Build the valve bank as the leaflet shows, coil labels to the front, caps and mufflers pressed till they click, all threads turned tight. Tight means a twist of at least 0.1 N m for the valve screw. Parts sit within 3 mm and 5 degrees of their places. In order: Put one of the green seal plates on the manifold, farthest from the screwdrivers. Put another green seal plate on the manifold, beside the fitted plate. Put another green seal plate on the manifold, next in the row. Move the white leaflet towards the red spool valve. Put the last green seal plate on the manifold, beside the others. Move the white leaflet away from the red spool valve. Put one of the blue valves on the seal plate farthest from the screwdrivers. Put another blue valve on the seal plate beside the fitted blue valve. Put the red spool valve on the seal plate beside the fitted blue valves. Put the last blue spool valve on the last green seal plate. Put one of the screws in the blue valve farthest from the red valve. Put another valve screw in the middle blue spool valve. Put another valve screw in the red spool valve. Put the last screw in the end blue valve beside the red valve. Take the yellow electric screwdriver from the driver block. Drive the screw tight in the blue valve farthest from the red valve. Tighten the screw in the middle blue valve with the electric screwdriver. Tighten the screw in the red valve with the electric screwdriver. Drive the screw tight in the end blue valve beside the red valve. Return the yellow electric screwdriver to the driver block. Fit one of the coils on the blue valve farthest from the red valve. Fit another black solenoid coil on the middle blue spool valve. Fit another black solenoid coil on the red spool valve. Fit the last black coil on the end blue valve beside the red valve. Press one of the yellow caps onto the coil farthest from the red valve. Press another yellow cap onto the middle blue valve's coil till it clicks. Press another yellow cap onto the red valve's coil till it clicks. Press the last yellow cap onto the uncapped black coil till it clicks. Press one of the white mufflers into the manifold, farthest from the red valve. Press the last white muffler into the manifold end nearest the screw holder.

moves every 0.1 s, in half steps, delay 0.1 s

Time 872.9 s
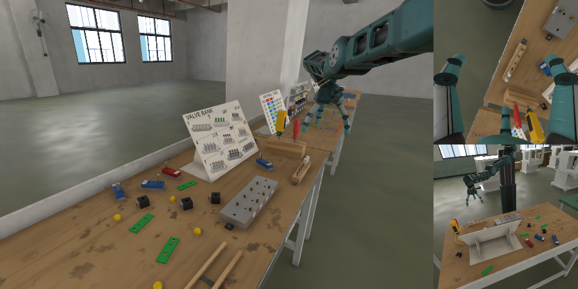C522 R602560455500600500425500566148t500416653i573542653m427542653e584497401

hold
E510494
E535481
E569462
E599446
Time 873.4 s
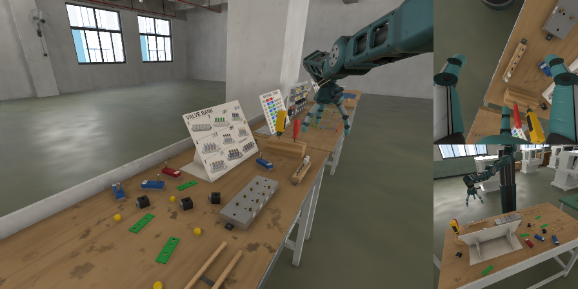C522 R602560455500600500425500566148t500416653i573542653m427542653e584497401

E615437
E613438
E592449
E558468
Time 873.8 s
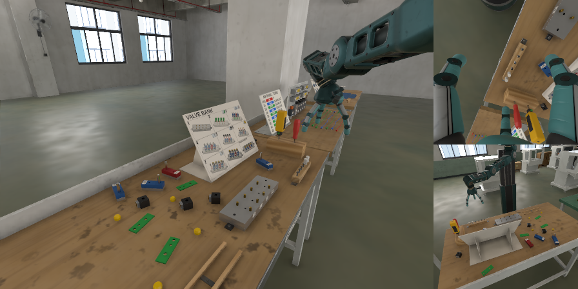C522 R602560455500600500425500566148t500416653i573542653m427542653e584497401

hold
hold
hold
hold
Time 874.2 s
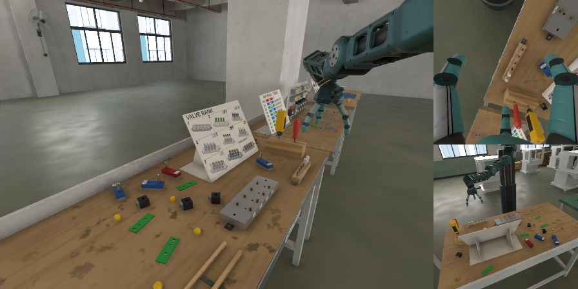C522 R602560455500600500425500566148t500416653i573542653m427542653e584497401

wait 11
R501506502501488497500t500503500i498499500m502499500
R503514501503474497500t500508500i493496500m507496500
R501520493503462492500t500512500i490494500m510494500
R500518485504456489500t500510500i491495500m509495500
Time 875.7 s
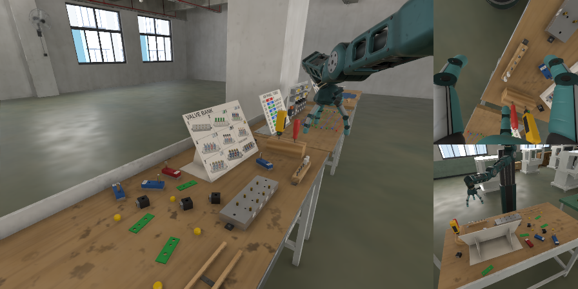C522 R603562455501600501419500559144t500420653i570540653m430540653e583503399

R496512471506456489500t500508500i491495500m509495500
R492504453508458490500t500505500i491495500m509495500
R488496440508460490500t500505500i491495500m509495500
R483488424508462490500t500506500i491495500m509495500
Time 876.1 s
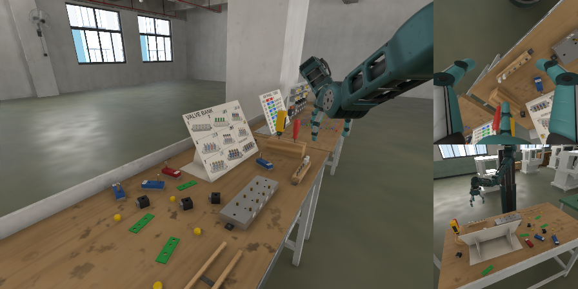C522 R602564450508599507405505530117t500432653i557533653m443533653e579526387

R481484419507464490500t500507500i491495500m509495500
R483486429507470492500t500508500i490494500m510494500
R488488448506478495500t500508500i490494500m510494500
R492494473503488497500t500508500i490494497m510494497
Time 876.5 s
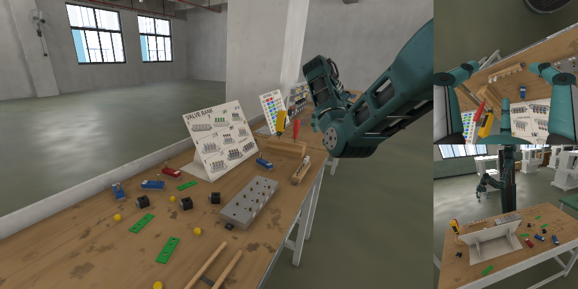C522 R599561434512598516401511505095t500440653i546527653m454527653e576543370

Rt500508500i490494491m510494491
Rt500508500i490494487m510494487
Rt500510496i496498493m504498493
Rt500512491i496498494m504498494
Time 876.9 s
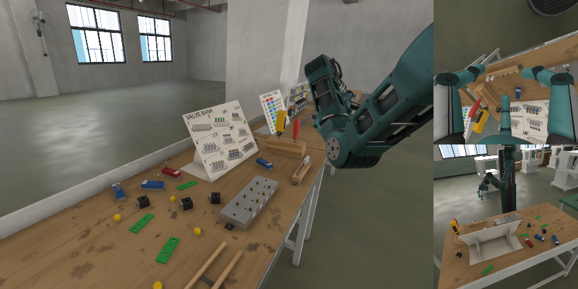C522 R598560430512598518401513500066t500450653i532519644m468519644e575545367

Rt500512488i498499496m502499496 B501500501
Rt500506493m502499497 B508500504
Rt500503495 B520500509
Rt500502497 B533500514
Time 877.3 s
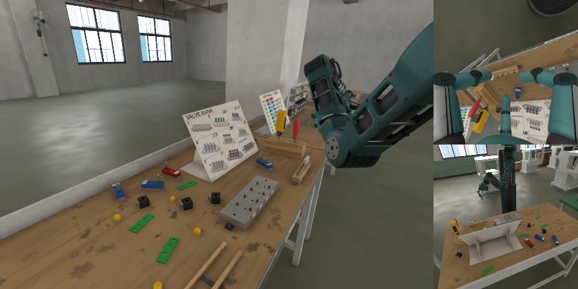C522 R597560431512598518401512500051t500465642i529517638m471517638e574545368

Rt500501501i496498498m504498498 B545501519
Rt500499501i500500501m500500499 B554501524
R491502504t500500499i501500501m499501500 B560501526
Rt500501497i502501501m498501501 B562502527
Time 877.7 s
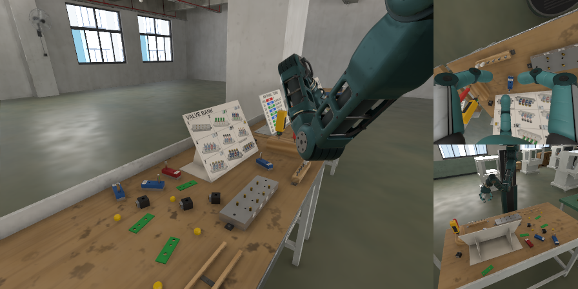C522 R576560443511598519401512494048t500466641i527516637m473516637e557545378

B563502528
B561502526
B557501523
B550501520
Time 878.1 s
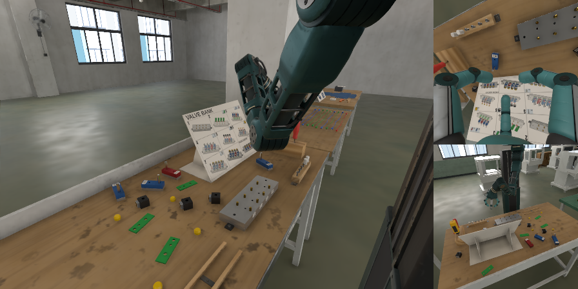C522 R543560458510598519402512486050t500467638i529517638m471517638e530545392

B541501517
R505498497 B529501513
B516500506
hold
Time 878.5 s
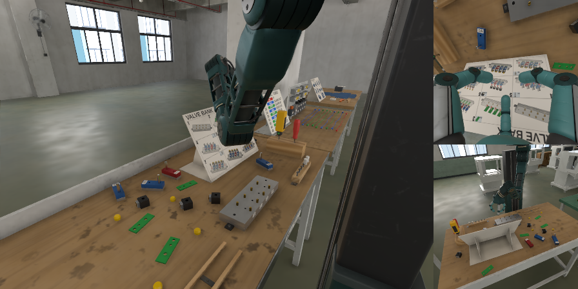C522 R520561467509598520403513481050t500467638i529517638m471517638e512545400

hold
hold
hold
hold
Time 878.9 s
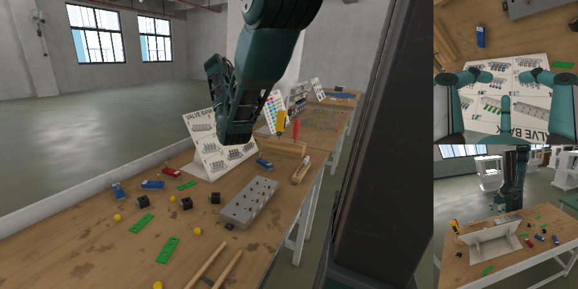C522 R521560467508598520403512481050t500467638i529517638m471517638e511545400

R481492488503494497500
R466482469507486494500
R444484443508476492500
R423494423508470490500
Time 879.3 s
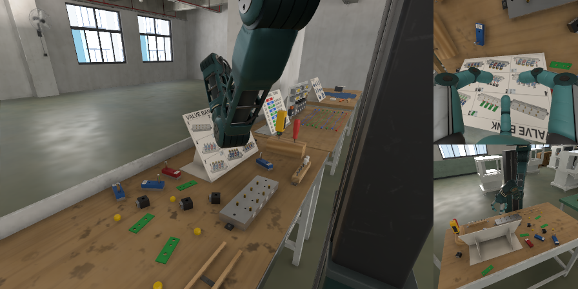C522 R517559464509597523404515476050t500467638i529517638m471517638e509547398

R411506416508468490500
R409514416504466491500
R411518418503466493500
R414522419501466496500
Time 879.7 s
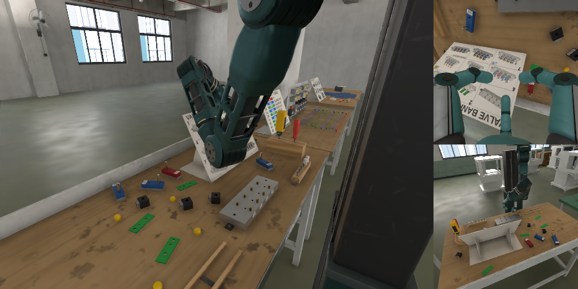C522 R499559447510595531414524456050t500467638i529517638m471517638e504554381

R416528421498464498500
R416532421496464501500
R414536421492464502500
R415542423490466502500
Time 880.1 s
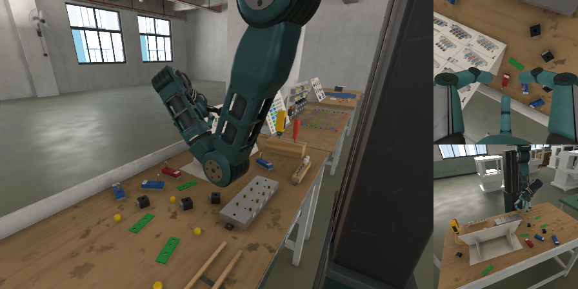C522 R480564430504594533429526435050t500467638i529517638m471517638e505557368

R417548425487468505500
R418554427483470506500
R423562432478474503500
R426570435477480499500
